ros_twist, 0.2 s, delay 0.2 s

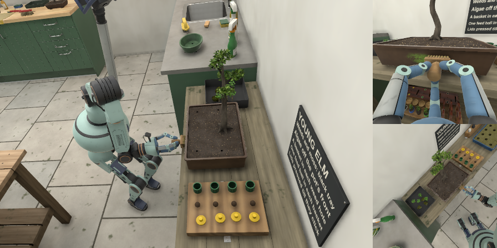R 456 -50 55, 82 58 3, 51 -69 -51, 20, tips 0 -16 146, 16 10 146, -16 9 147. Base. Camera 949 -704 911, -39 62 -68, 89 43 -12

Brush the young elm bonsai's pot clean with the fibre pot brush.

twist: {linear: {x: -0.048, y: 0.134, z: 0.000}, angular: {x: 0.00, y: 0.00, z: 0.00}}
gripper: {position: 0.005}
thumb: {thumb_x: 0.000, thumb_y: 0.000, thumb_z: 0.000}
index: {index_x: 0.000, index_y: 0.000, index_z: 0.000}
middle: {middle_x: 0.005, middle_y: 0.000, middle_z: -0.005}
cmd_vel: {linear: {x: 0.000, y: 0.000}, angular: {z: 0.00}}
